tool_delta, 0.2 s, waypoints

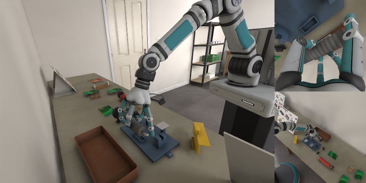R -42 308 447, -33 92 -23, -74 -40 -55, 38, tips 0 -25 146, 94 -31 143, 15 23 145, -16 23 146, -97 -31 142. Base. Camera 421, -2 36 93, 100 6 0

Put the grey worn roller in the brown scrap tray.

R499549519506499497485t500533477i500500500m485473483r516472482l497499498 B500500500
